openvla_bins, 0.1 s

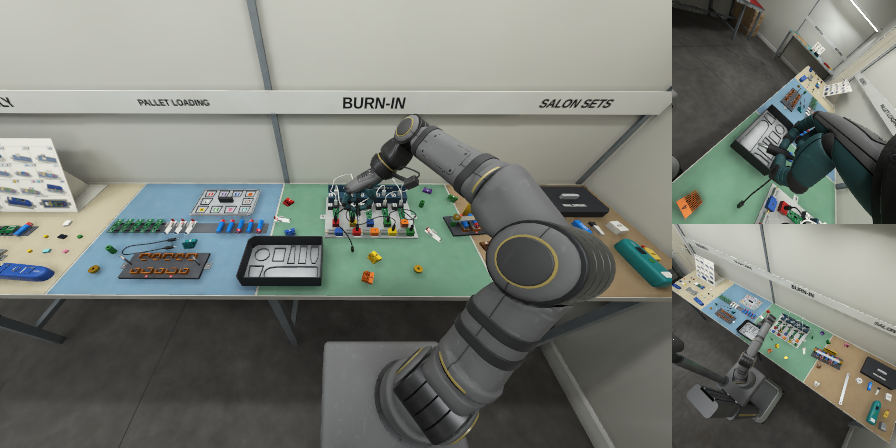R 54 -35 576, 0 73 68, -100 0 0, 1, tips 14 29 90, 17 47 92, 5 38 53. Base. Head 0 48. Camera 699, 0 -67 -74

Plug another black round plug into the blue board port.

138 124 143 138 122 125 0 129 130 127 128 127 127 128 128 128 128 128 128 128 128
